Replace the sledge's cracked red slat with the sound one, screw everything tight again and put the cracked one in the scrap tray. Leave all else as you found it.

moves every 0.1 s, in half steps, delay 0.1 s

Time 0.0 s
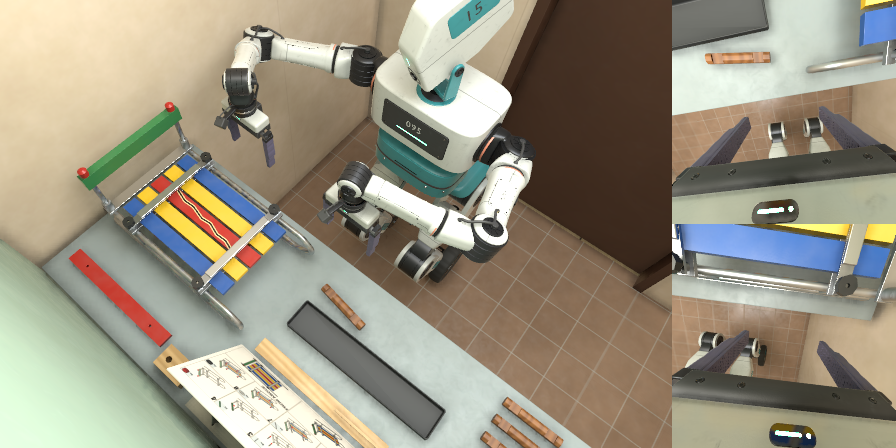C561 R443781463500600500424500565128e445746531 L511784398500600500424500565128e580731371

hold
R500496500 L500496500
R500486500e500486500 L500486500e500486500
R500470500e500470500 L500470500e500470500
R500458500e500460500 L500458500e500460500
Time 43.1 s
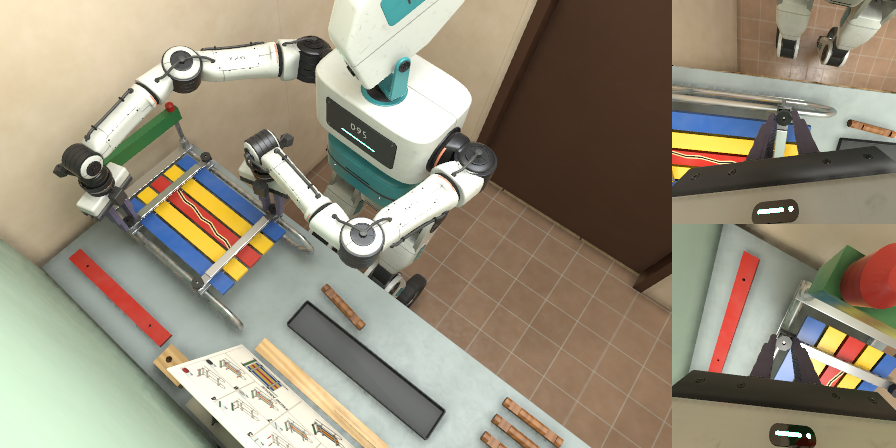C561 R368779404500600500539500592028e412706464 L461779415500600500591500459029e513717361

R500500500500390500500 L499500502500390500500
R500500500500390500500e500500500 L499500502500390500500
R500500500500390500500 L499500502500390500500
R500498500500390500500 L499500502500390500500
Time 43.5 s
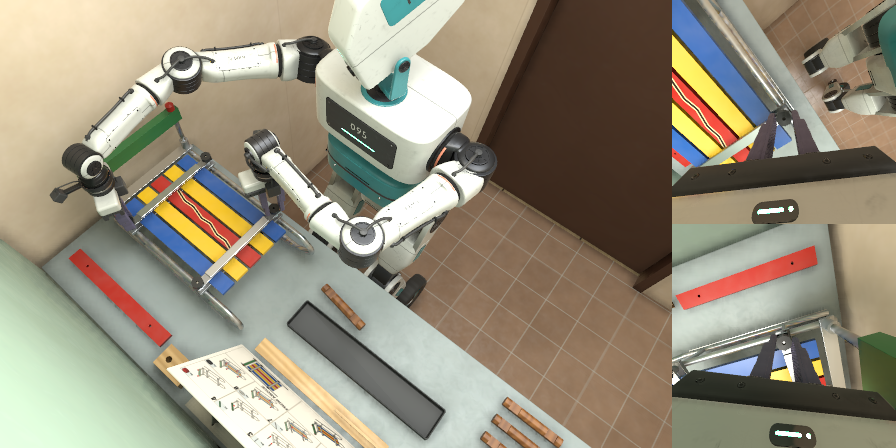C561 R368779404500600500458500591028e412707465 L461779415500600500592500540029e513717361

R500498500500390500500 L497500501500388500500e499494502
R500500500500390500500 L497500501502388501500
R500500500500388500500e500500500 L497500501502390501500
R500498500500388500500 L497500501500390500500
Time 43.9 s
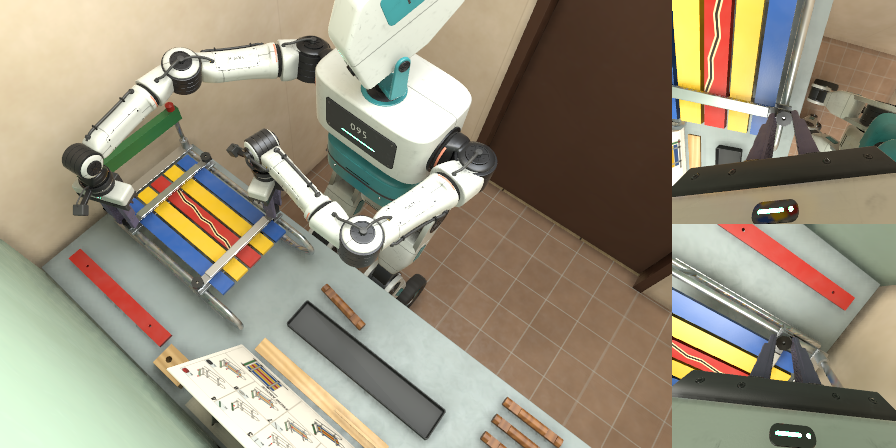C561 R368779404500600500402500519028e411708465 L461779415500600500521500598029e513716361

R500498500500390500500 L497500501500390500500e499492502
R500498500500390500500 L497500501500390500500
R500498500500390500500 L497500501499390502500
R500498500500390500500e499500497 L498500499499390502500
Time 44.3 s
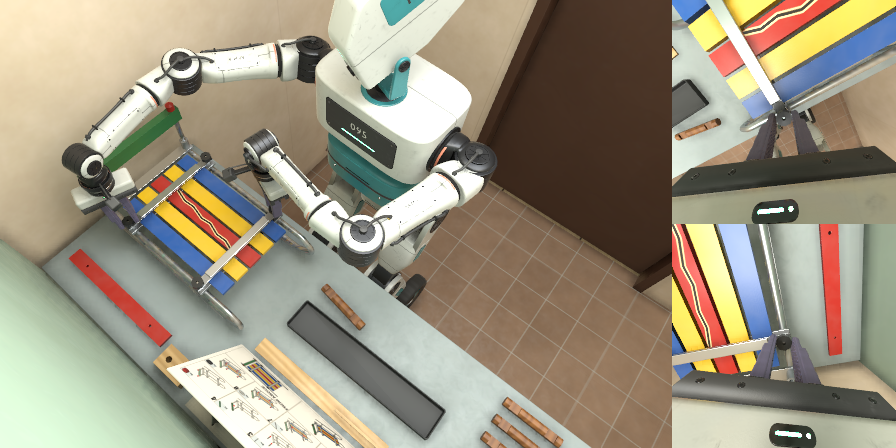C561 R368779404500600500420500440028e411709465 L461779415501600500442500581029e513715361

R500498500500390500500 L498500499500390500500
R500498500500390500500 L498500499500390500500e499492502
R500498500500390500500 L498500499500388500500
R500498500500396500515 L498500499500396500515
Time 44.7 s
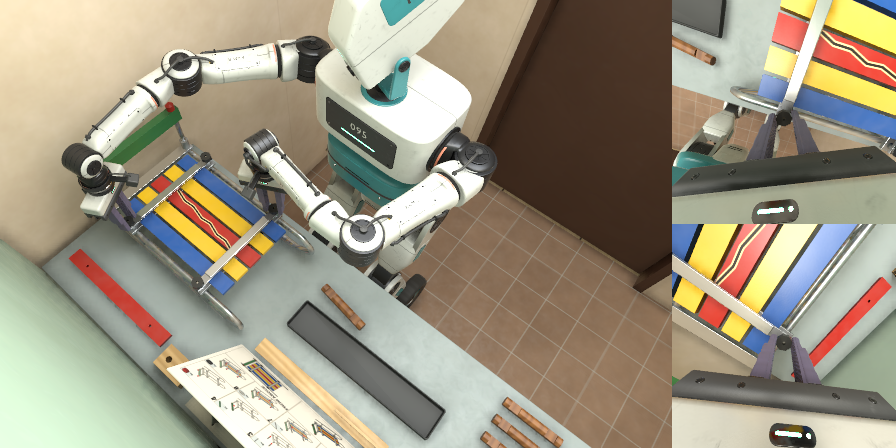C561 R368779404500600500481500402028e411709465 L461779415500600500402500522029e513714361

R500498500500430500509e500500500 L498500499500430500507
R500498500500466500500 L498500499499466502500
R500498500500488500500 L498500499500486500500
hold
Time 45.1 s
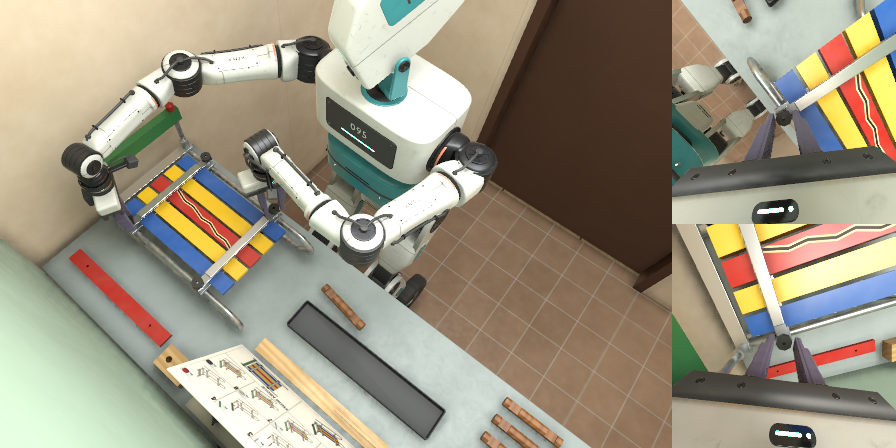C561 R368779404500600500542500409036e411710465 L461779415500600500408500460032e513714361

R500502500500500500500
L502500501
hold
hold
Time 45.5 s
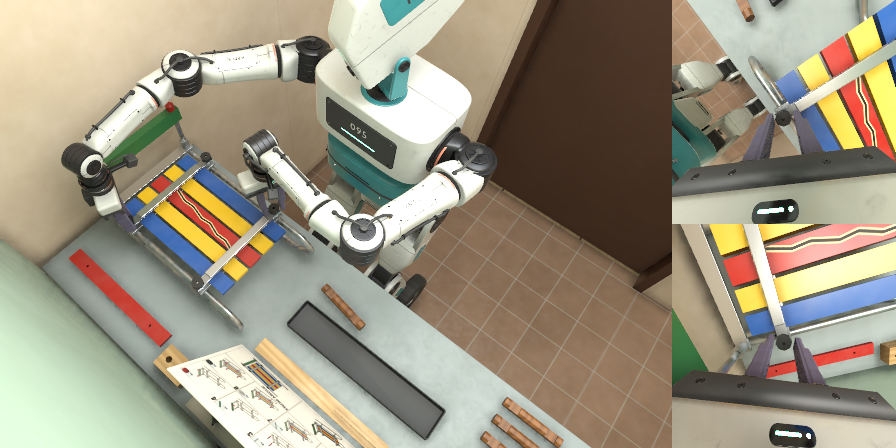C561 R368779404500600500545500411037e411710465 L461779415500600500410500457036e513714361

hold
R499500502500546500500 L500500500500546500500
R499500502500592500500e501494498 L500500500499594502500e499500497
R500500500500608500500 L500500500499610502500
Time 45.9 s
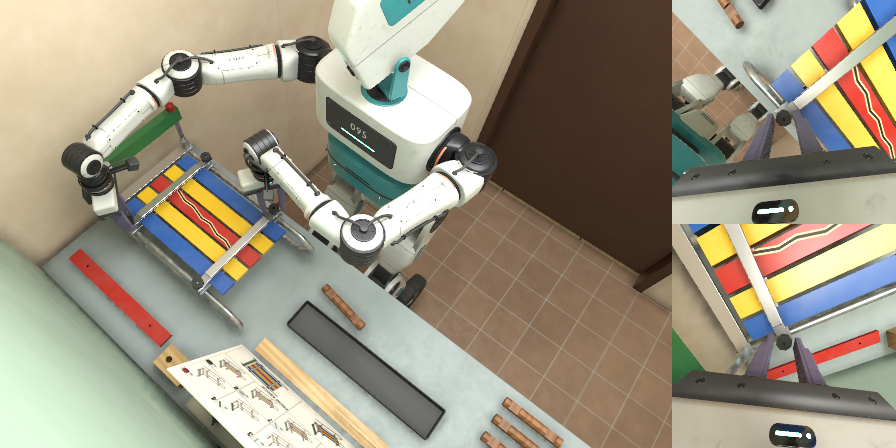C561 R368779404500600500533500405037e411710466 L461779415500600500405500469036e513714361

R501500498500610500500 L500500500500610500500
R500500500500610500500e501494498 L500500500500610500500
R500500500500610500500 L498500499500610500500
R500498500500610500500 L500500500498610499500e499498502
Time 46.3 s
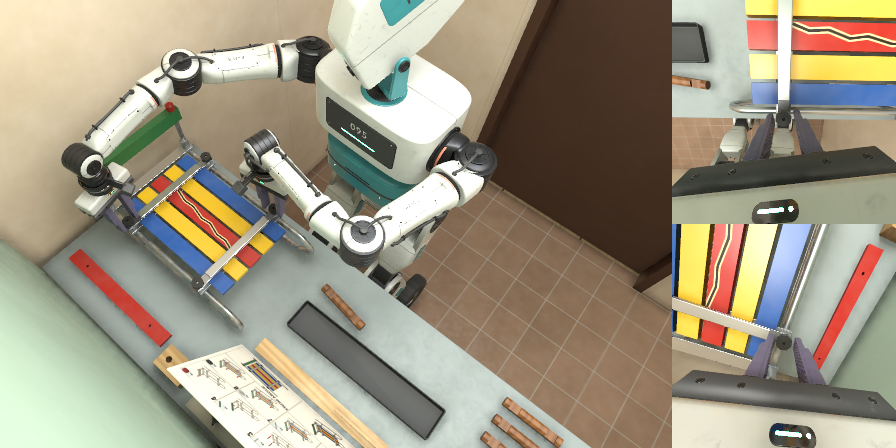C561 R368779404500600500443500417037e411709465 L461779415500600500419499559036e513715361

R500500500501610498500 L500500500498610499500
R500500500500610500500e502492496 L500500500500610500500
R503502499500610500500 L500500500500610500500
R503500499500610500500 L500500500500610500500
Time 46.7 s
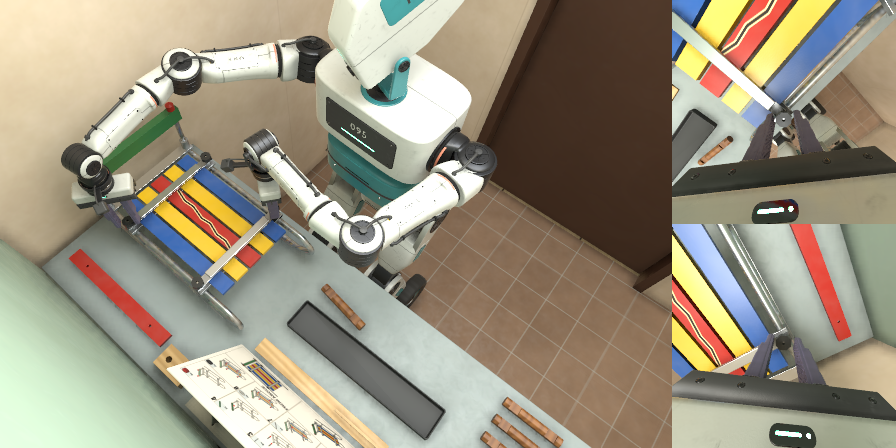C561 R368779404500600500401500487037e412708465 L461779415500600500489500599036e513716361

R499500502500610500500 L500500500500610500500e500500500
R499500502500610500500 L500500500500610500500
R500500500500610500500e502494496 L500500500500610500500
R500500500500610500500 L500500500500610500500
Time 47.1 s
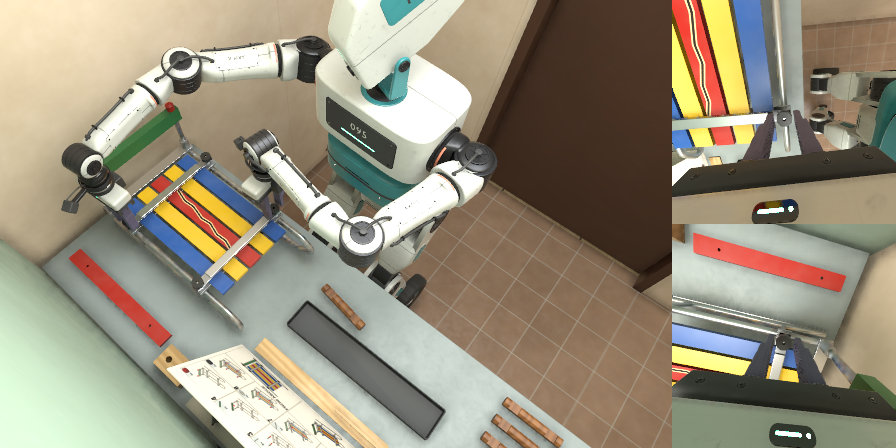C561 R368779404500600500424500565037e412707465 L461779415500600500567500574036e513716361

R501498498498610499500 L500500500500610500500
R500500500498610499500e501492498 L500500500500610500500e501498498
R499502502500610500500 L500500500499610502500
R500500500500610500500 L500500500499610502500
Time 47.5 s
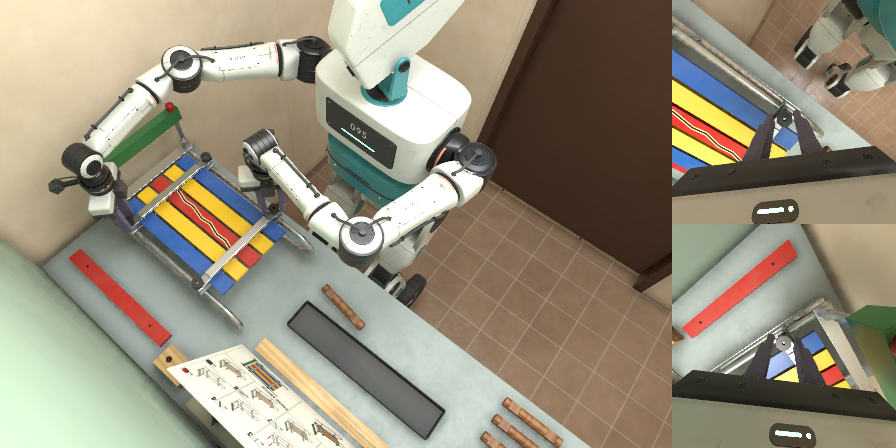C561 R368779404500600500497500600037e412706465 L461779415500600500600500500036e513717361

R500500500500610500500 L500500500500610500500
R500500500500610500500e502492496 L500500500500610500500e500498500
R500500500500610500500 L500500500500610500500
R500498500500610500500 L500500500500610500500
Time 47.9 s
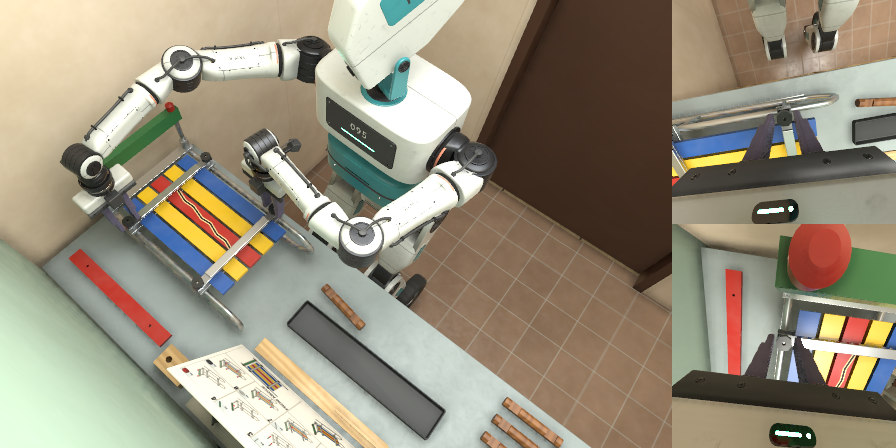C561 R368779404500600500572500569037e412705464 L461779415500600500567500426036e513717361

R500500500498610499500e502492501 L500500500500610500500
R501500498500610500500 L500500500500610500500
R501500498500604500484 L500500500500602500484
R500500500500570500500 L500500500500570500500
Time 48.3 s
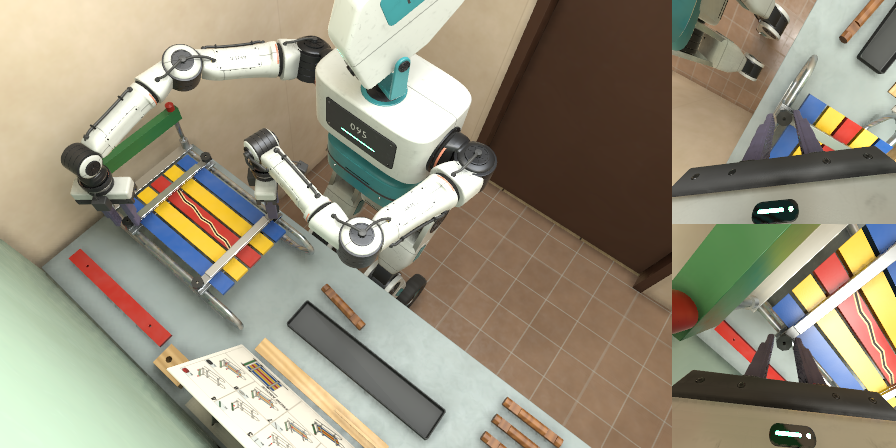C561 R368779404500600500600500493037e413704464 L461779415500600500491500400036e513718361

hold
R500500500500466500500 L500500500500466500500e500496500
R500500500500416500500 L500500500500416500500
R500500500500394500500e500502500 L500500500500394500500e503494499
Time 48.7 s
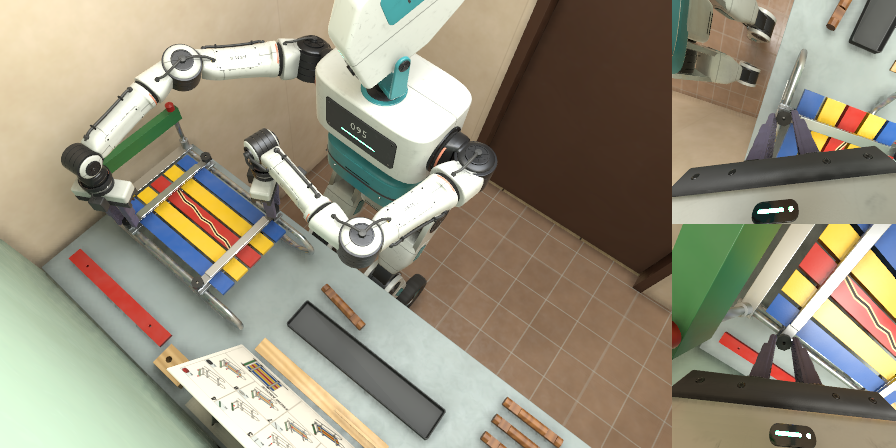C561 R368779404500600500600500493029e413704464 L461779415500600500490500400029e513718361

R500500500500390500500 L500500500500390500500
R500500500500390500500 L502500501502390501500
R500500500498390499490 L502500501500390500500
R500500500498390499500e499500502 L501500503500390500500e502494501
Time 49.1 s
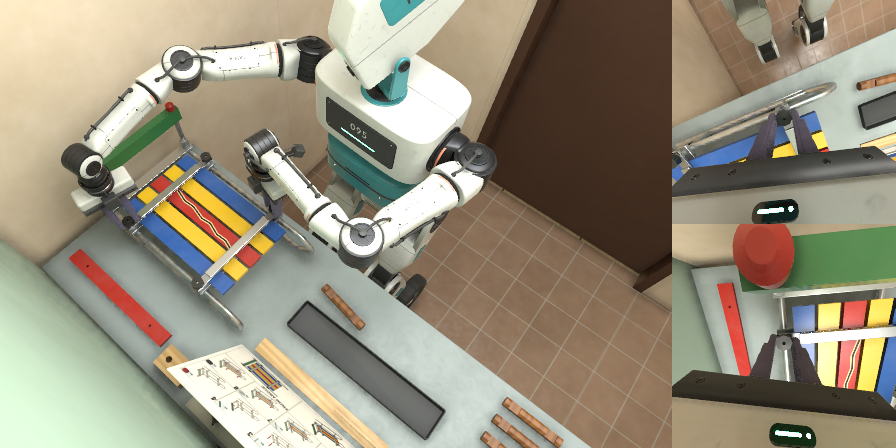C561 R368779404500600500573500569029e412705464 L461779415500600500567500426028e513717361

R500500500500390500500 L501500503502390501500
R500500500499390502500 L499500502500390500500
R500500500500390500500 L499500502500390500500
R500500500500390500500e500502500 L499500502502390501500e499496497
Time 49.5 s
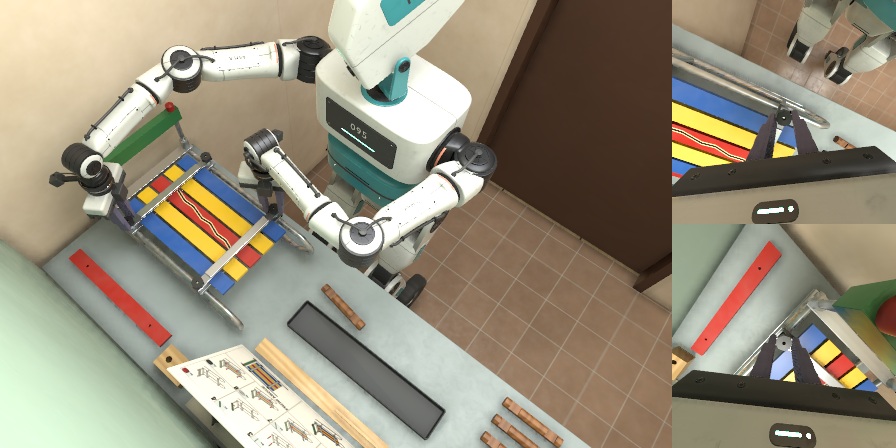C561 R368779404500600500498500600028e412706465 L461779415500600499600500500028e513717361

R500500500498390499500 L499500502502390501500
R500500500500390500500 L498500504502390501500
R500500500500390500500 L498500504500388500500
R500500500500390500500e500500500 L496500503500388500500e499494497
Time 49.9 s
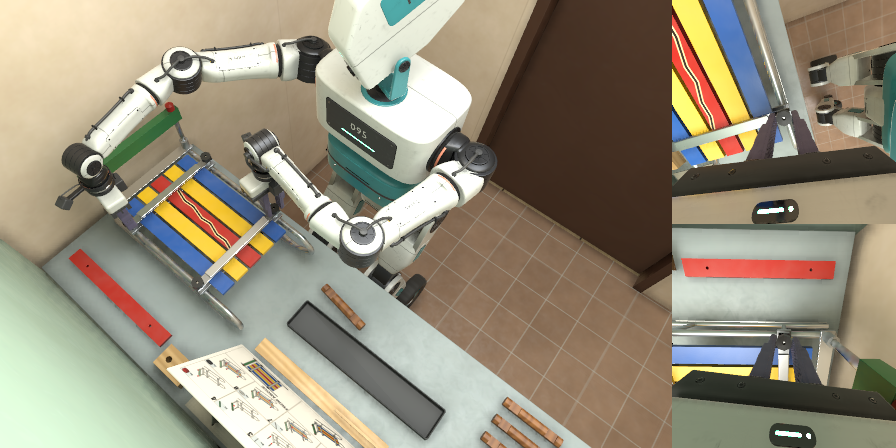C561 R368779404500600500432499573028e412707465 L461779415500600500575500566028e513716361

R500500500500390500500 L497500501502390501500
R500500500500388500500 L497500501501390503500
R500500500500388500500 L497500501499390502500
R500500500500390500500e500502500 L497500501500390500500e499494497
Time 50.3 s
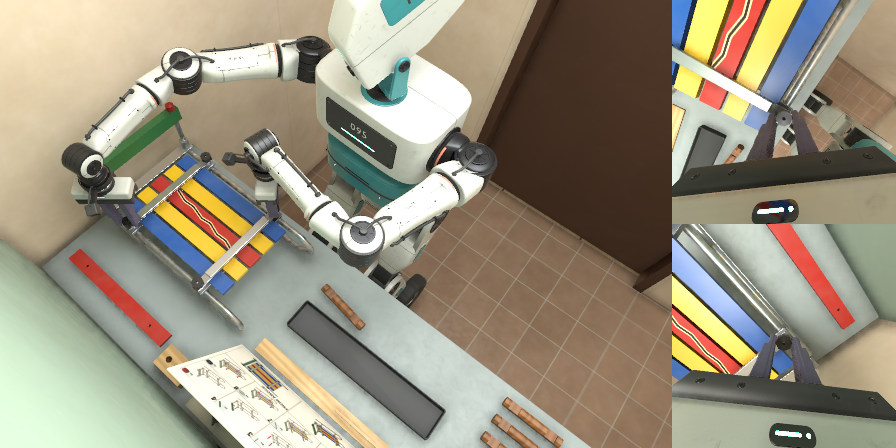C561 R368779404500600500401500487028e411708465 L461779415500600500490500600028e513716361

R500500500500390500500 L497500501500390500500
R500500500500390500500 L496500500499390502500
R500500500500390500500e499500497 L496500498499390502500
R500500500500390500500 L498500499500390500500e499490502
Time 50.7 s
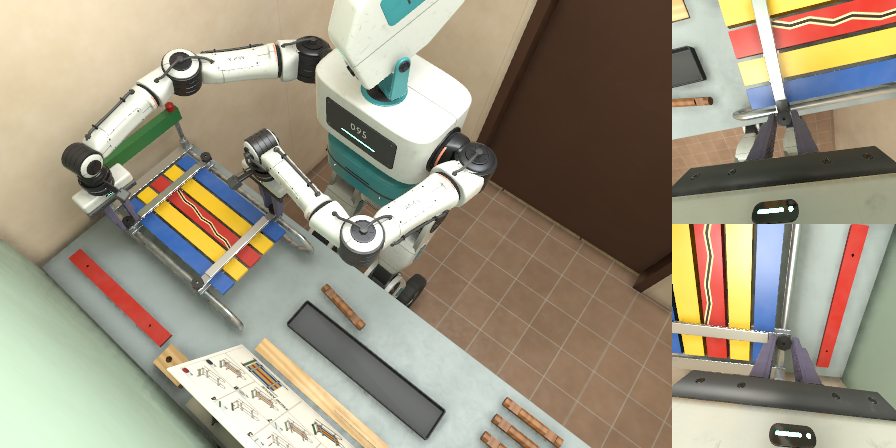C561 R368779404500600500443500418028e411709465 L461778415500600500420500560028e513715361

R500500500500390500500 L498500499500388500500
R500500500500390500500 L498500499500388500500
R500500500500396500514 L498500499500396500514
R500500500500430500508 L498500499500430500507
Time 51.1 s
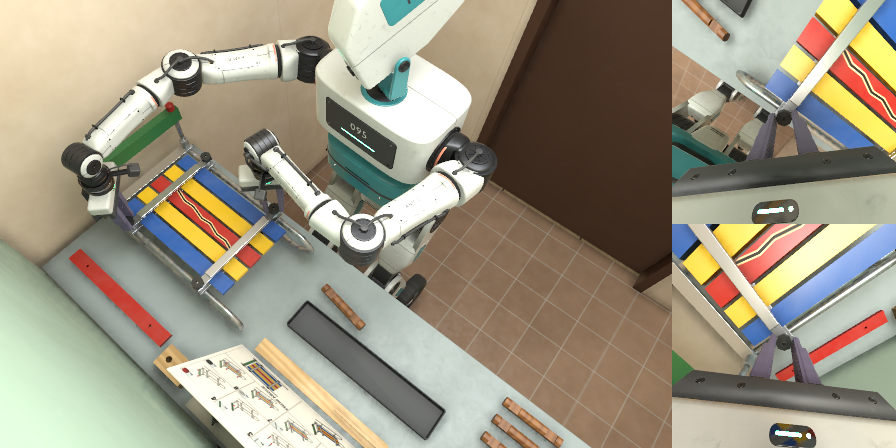C561 R368779404500600500522500402028e411710465 L461778415500600500402500480028e513714361

R500500500500466500500 L498500499500466500500
R500500500500488500500 L500500500500488500500
R500500500500496500500
hold
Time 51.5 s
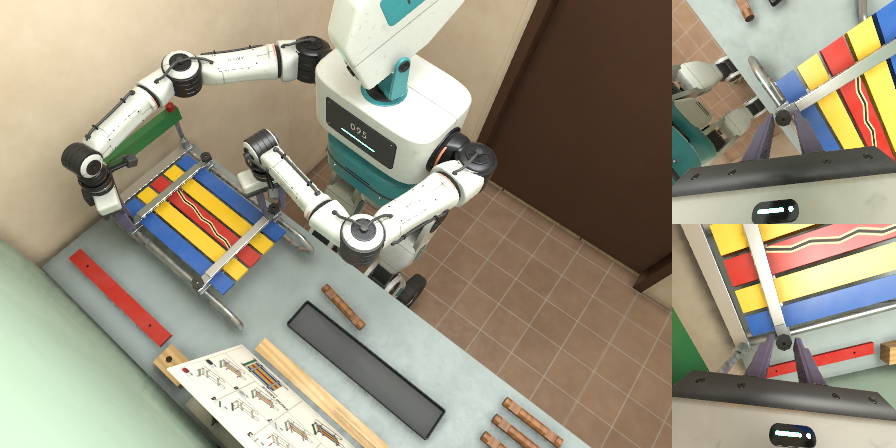C561 R368779404500600500545500411036e411710466 L461778415500600500410500457035e513714361

hold
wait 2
R500500500500548500500e501492498 L500500500500546500500
R500500500500594500500 L500500500500592500500
R500500500500608500500 L500500500500608500500
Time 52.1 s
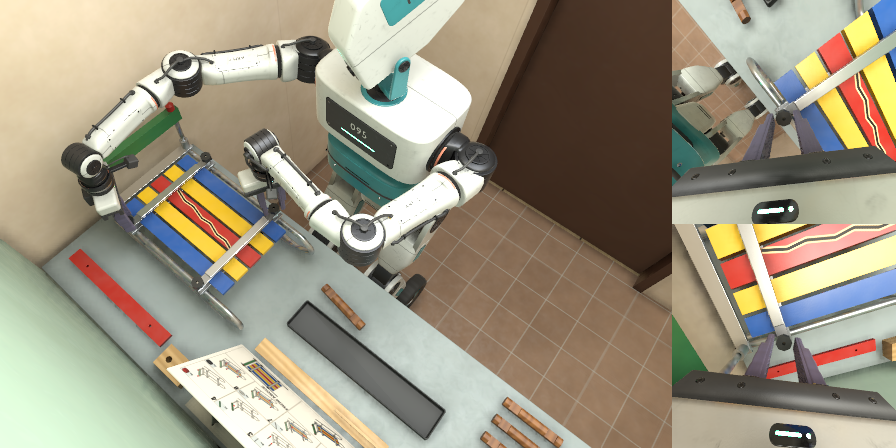C561 R368779404500600500532500405036e411710465 L461778415500600500405500470035e513714361

R500500500500610500500e501496498 L500500500500610500500e497498501
R500500500500610500500 L500500500500610500500
R500500500500610500500 L501500498499610502500
R499500502500610500500e501492498 L500500500499610502500
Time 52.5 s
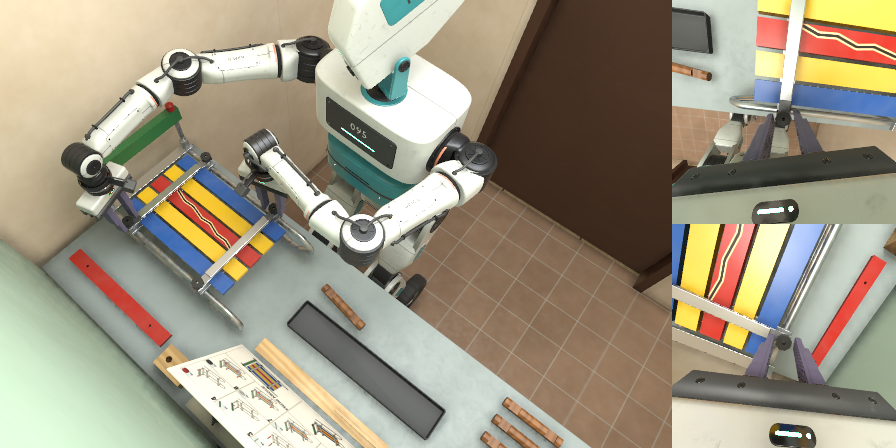C561 R368779404500600500452500412036e411709465 L461778415500600500413500550035e513714361

R499500502501610498500 L498500499498610499500
R501498498500610500500 L500502500498610499500
R500502500500610500500 L500502500500610500500e500500500
R500500500500610500500 L500500500500610500500
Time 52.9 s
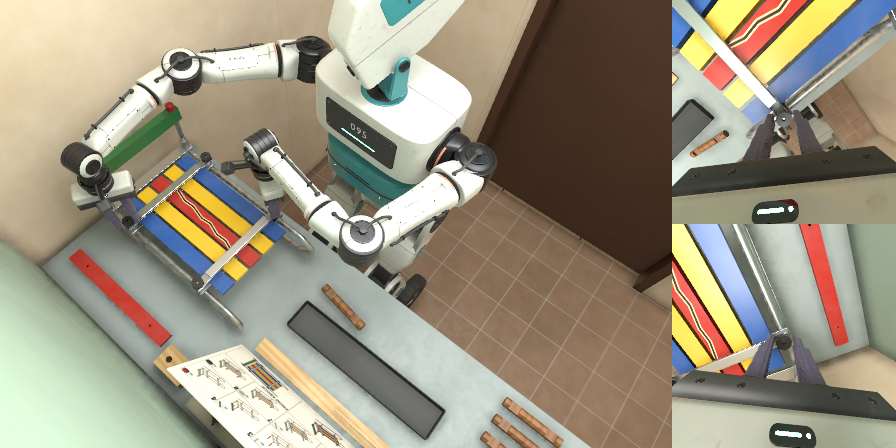C561 R368779404500600500403500477036e411708465 L461779415500600500479500598035e513716361

R500500500500610500500e502492496 L500498500500610500500
R500500500500610500500 L500500500500610500500
R500500500500610500500 L500500500500610500500
R502500501498610499500e498494499 L500500500500610500500e499498497
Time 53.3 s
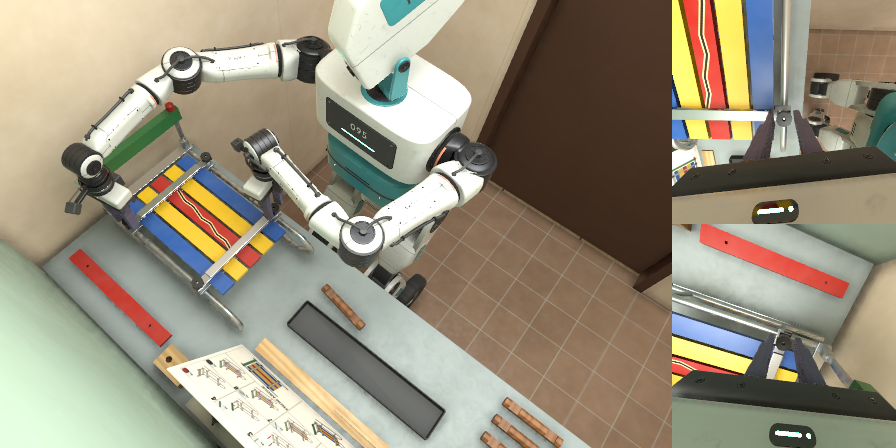C561 R368779404499600500418499557036e412707465 L461778415500600500558500581035e513716361

R502500501500610500500 L500500500500610500500
R500498500500610500500 L500500500500610500500
R500500500500610500500e502494496 L500500500500610500500
R500502500500610500500 L500500500499610502500
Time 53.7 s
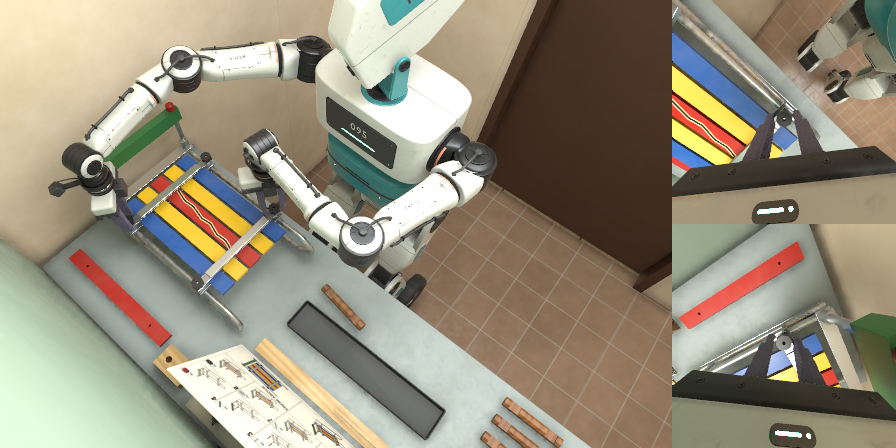C561 R368779404500600500487500599036e412706465 L461779415500600500599500511035e513717361

R500500500498610499500 L500500500499610502500
R500500500498610499500e501494498 L500500500500610500500e500498500
R500500500500610500500 L500500500500610500500
R500498500500610500500 L501500498500610500500
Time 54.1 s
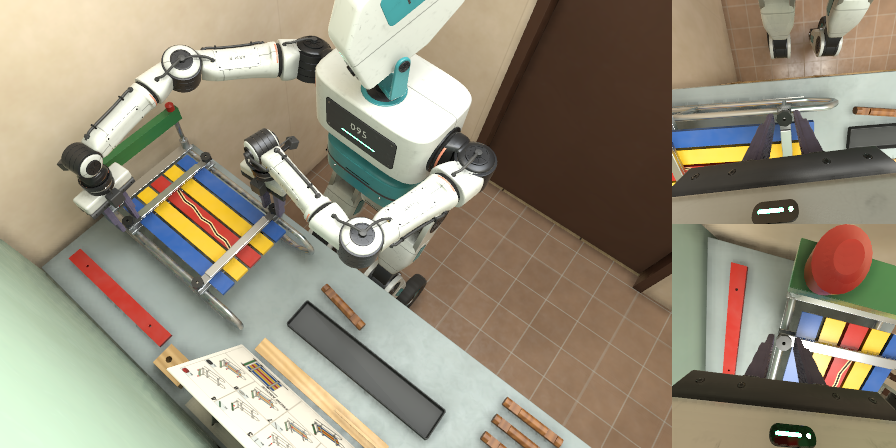C561 R368779404500600500556500583036e412705464 L461778415500600500581500442035e513717361

R500500500500610500500e502492496 L500500500500610500500
R500500500500610500500 L498500499500610500500
R500500500500602500484 L500500500500604500484
R500500500500570500500 L500500500500570500500
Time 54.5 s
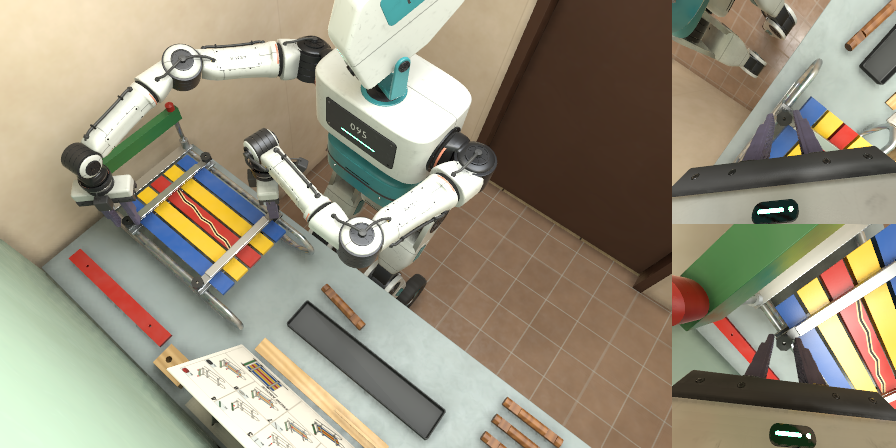C561 R368779404500600500600500503036e413704464 L461778415500600500501500400035e513718361

hold
R500500500500466500500 L500500500500466500500e500496500
R500500500500416500500 L500500500500416500500
R500500500500394500500e499506502 L500500500500394500500e501494498
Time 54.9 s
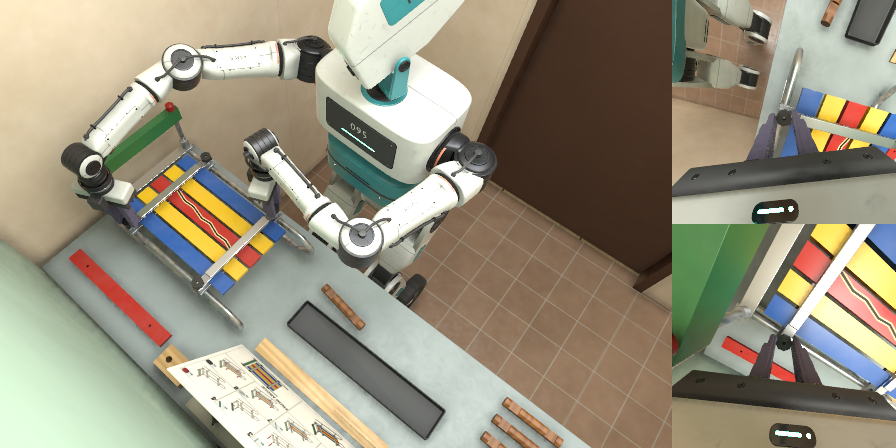C561 R368779404500600500597500476029e413704464 L461778415500600500474500404028e513718361

R500500500500390500500 L500500500500390500500
R500500500500388500500e501502503 L500500500500390500500
R500500500500390500500 L500500500500390500500
R500500500500390500500 L499500502500390500500
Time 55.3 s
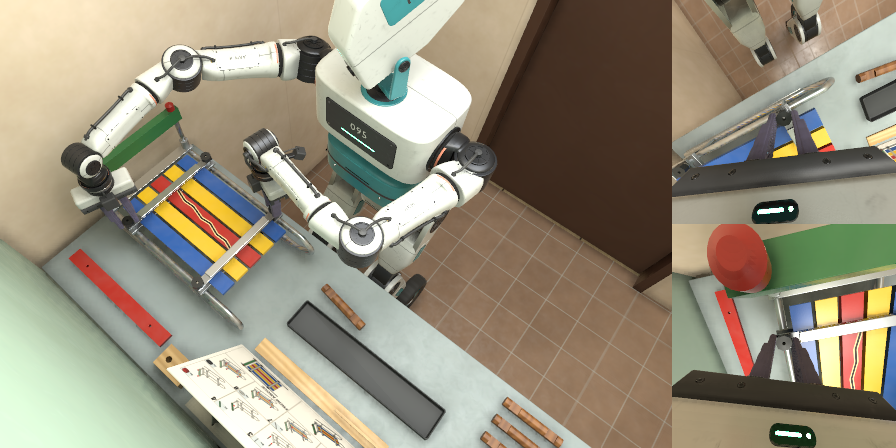C561 R368779404500600500579500561029e412705464 L461778415500600500559500419028e513717361

R500500500500390500500 L499500502500388500500e500496500
R500500500500390500500 L499500502500390500500
R500500500500390500500 L499500502500390500500
R500500500500390500500e500504500 L499500502500390500500e503496499
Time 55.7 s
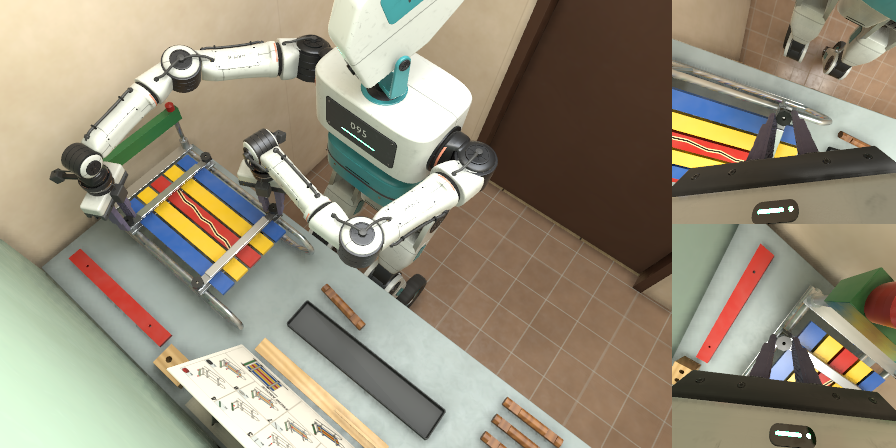C561 R368779404500600500519500598029e412706465 L461778415501600500598499479028e513717361

R500500500500390500500 L499500502500390500500
R500500500500390500500 L499500502500390500500
R500500500500390500500e499502502 L499500502500390500500
R500500500500390500500 L497500501500390500500
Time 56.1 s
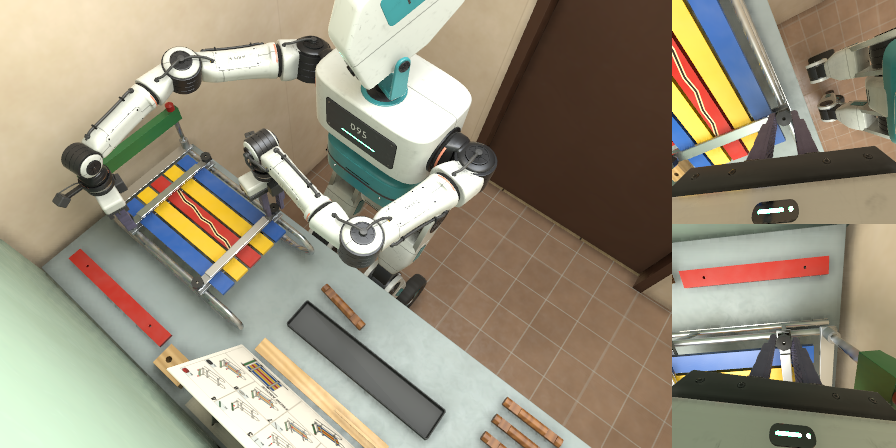C561 R368779404500600500440500580029e412707465 L461778415500600500581500558028e513716361

R500500500500390500500 L497500501500390500500e499490502
R500500500500390500500 L497500501499390502500
R500500500500388500500e500500500 L497500501499390502500
R500500500500390500500 L497500501500388500500
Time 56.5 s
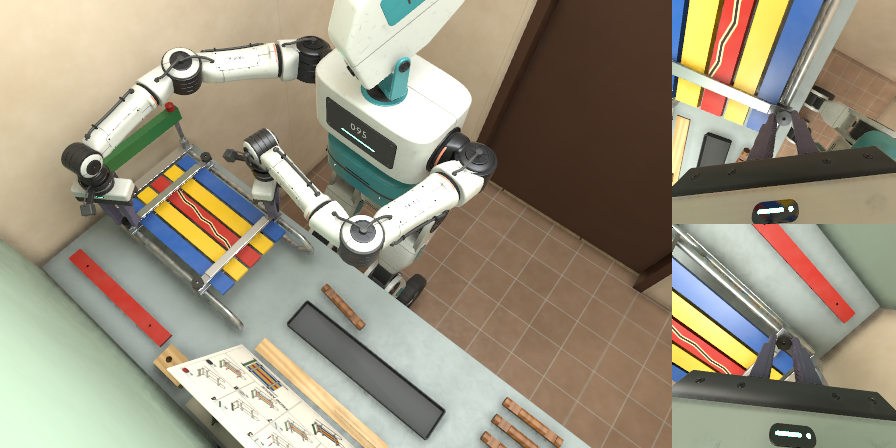C561 R368779404500600500400500498029e411708465 L461778415500600500501500600028e513715361

R500500500500390500500 L497500501500388500500
R499502502500390500500 L497500501499390502500
R500500500500390500500e500500500 L498500499499390502500e501492498
R500500500500390500500 L498500499502390501500
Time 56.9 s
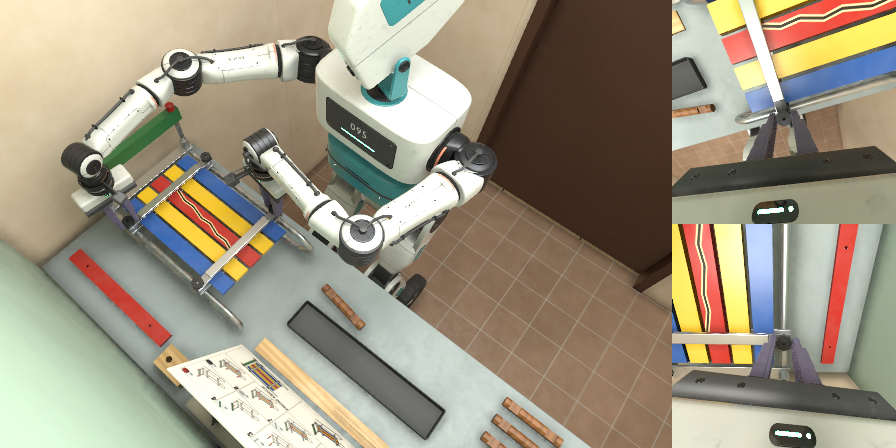C561 R368779404500600500434500424029e411709465 L461778415501600500426501567028e513715361

R498500499500390500500 L498500499502390501500
R497500501500390500500 L498500499500390500500
R500500500500396500500e500498500 L500500500498396499500e501490503
R500500500500430500500 L500500500500430500500
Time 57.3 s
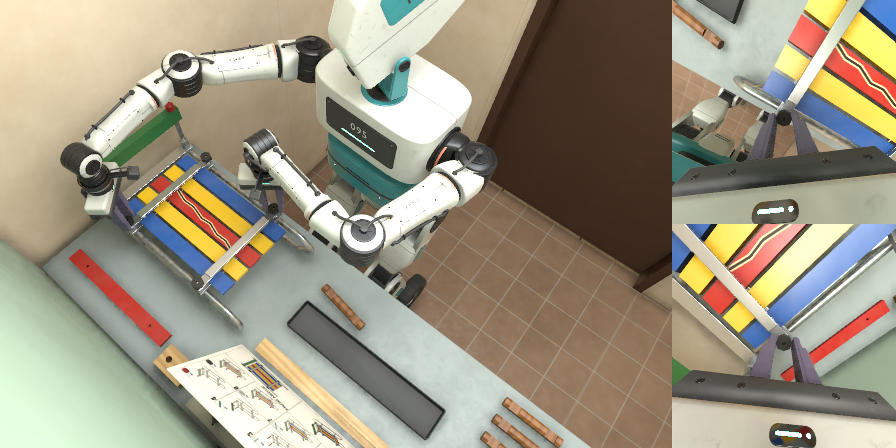C561 R368778404500600500502500400029e411710465 L461778415500600500400500501028e513714361

R500500500500466500500 L500500500499466502500
R500500500500488500500 L500500500500488500500
hold
L500500500500500500500
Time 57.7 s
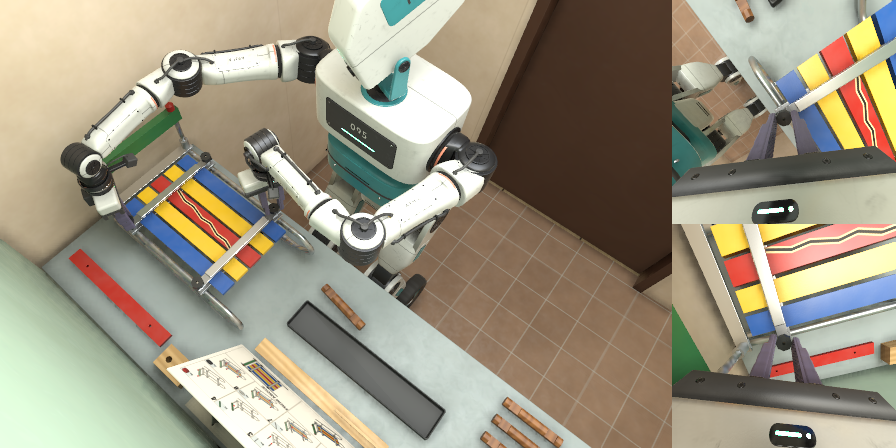C561 R368778404500600500545500411029e411710465 L461778415500600500410500457028e513713361

hold
hold
R500498500 L500498500
R500494500 L500494500
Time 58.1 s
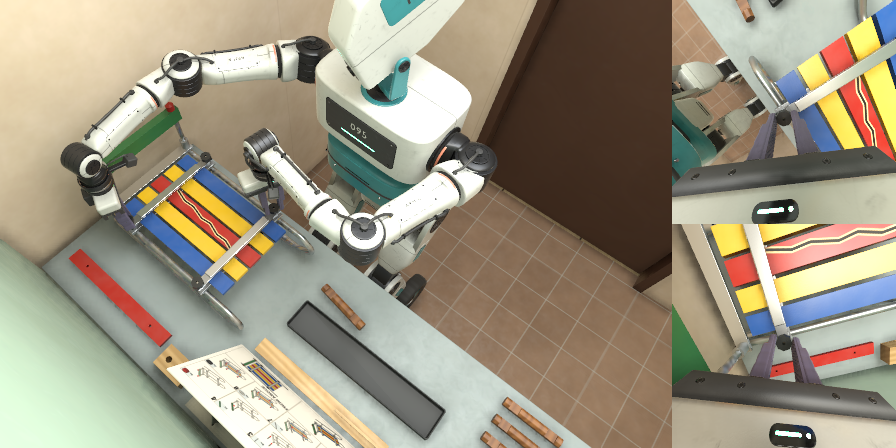C561 R368778404500600500545500411029e411710465 L461778415500600500410500457028e513713361

R500492500 L500492500
R500492500 L500492500
hold
hold
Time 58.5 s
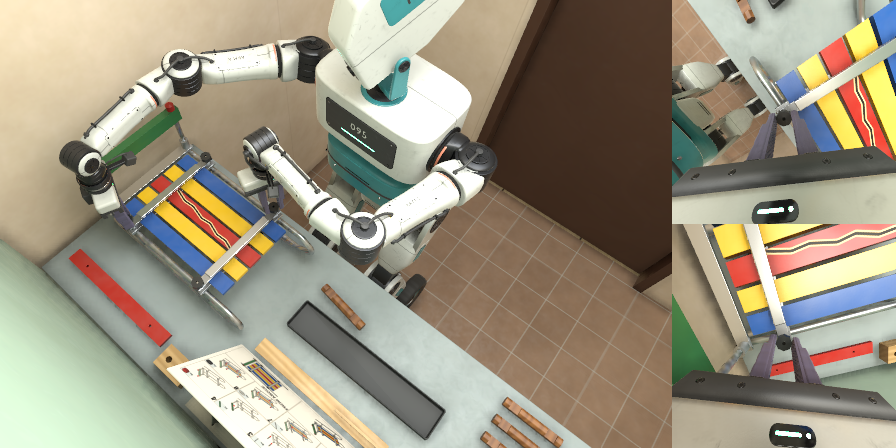C561 R368777404500600500545500411029e411709465 L461777415500600500410500457028e513712361

hold
R507480495 L502480492
R520464488 L506464481500504500500
R552468471500510500500 L518470455500522500500
R581486455500526500500e503484499 L524488435500544500500
